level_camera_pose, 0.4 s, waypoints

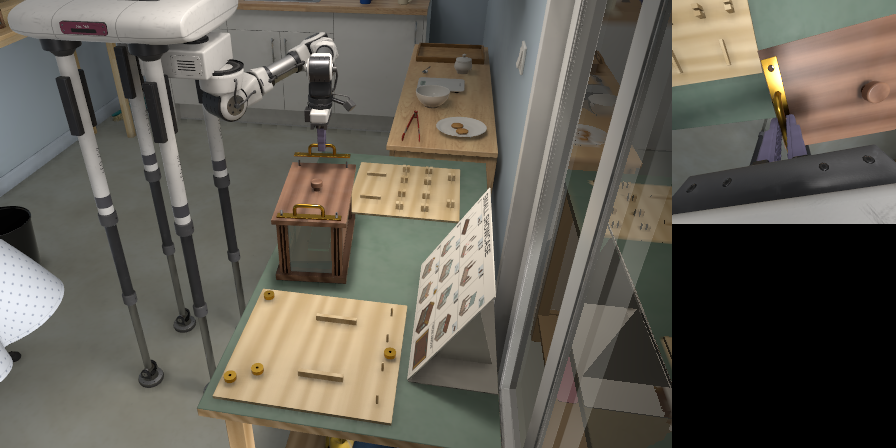R -50 702 1488, 0 100 1, -10 1 -99, 9. Base. Camera 965, -1 55 84, 100 1 0
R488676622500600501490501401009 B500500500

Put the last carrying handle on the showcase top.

R487676622500600500489500401000
